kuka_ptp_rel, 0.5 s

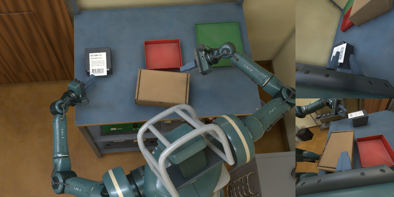R joints 21 70 -25 107 -62 61 -62, 435 -246 1004, 22 80 -57, 96 -27 -1, 0. L joints 34 35 -32 82 -81 52 -132, 579 129 952, 40 -84 -37, -44 18 -88, 32. Torso joints 437. Base. Camera -75 190 2466, 29 -15 -94, -44 -90 1

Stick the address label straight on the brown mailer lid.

R: GRIP(0.3)
L: PTP_REL {A1 3.73, A2 -5.04, A3 -2.16, A4 -6.23, A5 -1.37, A6 -0.14, A7 -1.57}
